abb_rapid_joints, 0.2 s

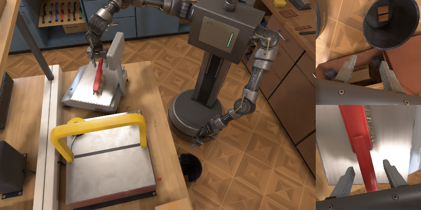R joints 119 45 -135 67 -72 28 -103, 587 -523 1017, 6 3 -100, 53 -85 0, 60. L joints 44 14 -112 49 -18 -10 48, 471 143 479, 21 -24 -95, 95 26 14, 50. Torso joints 730. Camera 1213 248 1972, -49 -28 -82, -54 84 3
T_ROB_R: MoveAbsJ [118.6,45.1,-135.1,67.0,-71.5,28.2,-102.9], vmax, fine, tool0;
T_ROB_R: g_MoveTo 59.7;
T_ROB_L: MoveAbsJ [43.7,13.7,-112.3,49.1,-18.0,-10.4,47.5], vmax, fine, tool0;
T_ROB_L: g_MoveTo 49.9;
Set_torso [729.6];

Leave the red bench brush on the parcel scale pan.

T_ROB_R: MoveAbsJ [122.9,43.3,-136.4,64.5,-76.0,31.5,-105.8], vmax, fine, tool0;
